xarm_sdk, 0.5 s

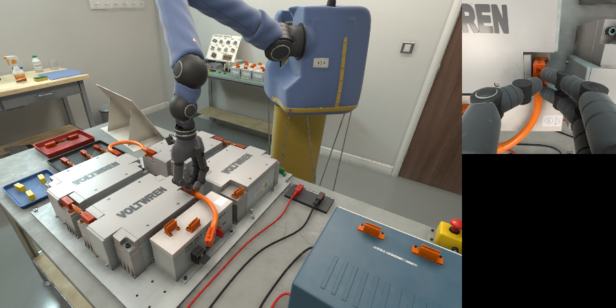R 641 -647 26, -1 0 -100, -71 71 1, 0, tips 0 -7 173, 15 11 178, -15 12 179. Base. Camera 1341 -595 538, -86 10 -50, 11 99 0
arm.set_servo_cartesian([640.8, -647.0, 25.6, 179.5, -0.2, -135.1])
arm.set_gripper_position(0)
arm.move_thumb(0.0, -6.5, 173.4)
arm.move_index(15.2, 11.4, 178.1)
arm.move_middle(-15.2, 12.4, 178.6)
base.move(0.0, 0.0, 0.0)

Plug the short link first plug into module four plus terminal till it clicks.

arm.set_servo_cartesian([653.5, -647.5, 61.6, 179.3, -0.1, -126.0])
arm.set_gripper_position(228)
arm.move_thumb(0.0, -33.5, 176.2)
arm.move_index(15.2, 32.4, 177.7)
arm.move_middle(-15.2, 32.2, 177.6)
base.move(0.0, 0.1, 0.0)
